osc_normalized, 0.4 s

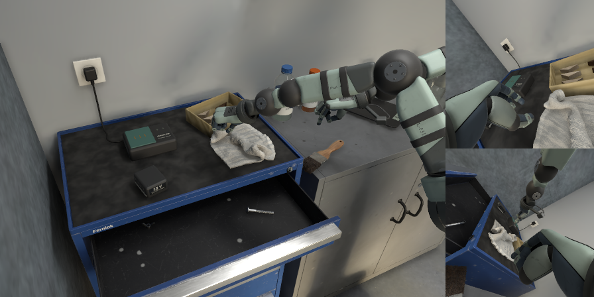R 512 166 231, 35 31 -88, 39 81 44, 0, tips 18 38 67, 14 40 104, 5 36 62, -8 34 56. L 645 427 223, 37 -4 -93, -64 -73 -22, 13, tips 13 -21 105, 13 -57 106, 5 -37 62, -8 -34 56. Camera -87 864 806, 68 -41 -61, -51 -86 0

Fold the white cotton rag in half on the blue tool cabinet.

[0.188, 0.256, -0.135, 0.047, 0.078, -0.047, 1.00, 0.000, 0.000, 0.000, 0.000, 0.000, 0.000, 0.000, 0.000, 0.000, 0.000, 0.000, 0.000, -0.100, 0.050, 0.023, 0.176, 0.175, -0.385, 0.67, 0.000, 0.000, 0.000, 0.000, 0.000, 0.000, 0.000, 0.000, 0.000, 0.000, 0.000, 0.000]
